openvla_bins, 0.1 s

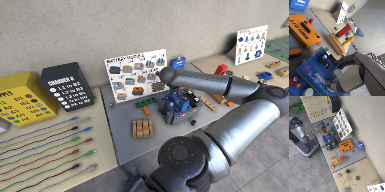R 189 -13 616, 7 63 77, 91 -35 20, 30, tips 13 18 104, 20 60 105, 5 60 106, -8 36 47. Base. Head -48 49. Camera 644, 0 -66 -75

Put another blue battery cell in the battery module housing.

129 128 129 127 125 131 47 128 128 128 128 128 128 128 128 128 128 128 128 128 128 128 128 128
